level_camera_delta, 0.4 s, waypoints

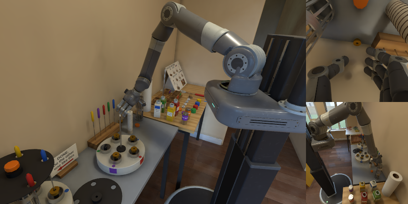R -176 564 1016, -50 85 17, -32 0 -95, 42, tips 0 -34 176, 30 32 178, 0 32 178, -30 32 178. Base. Camera 677, 2 44 90, 100 -5 0

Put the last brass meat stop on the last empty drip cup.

R501553501500500501500t500500500i500500501m500500500r500500501 B500500500
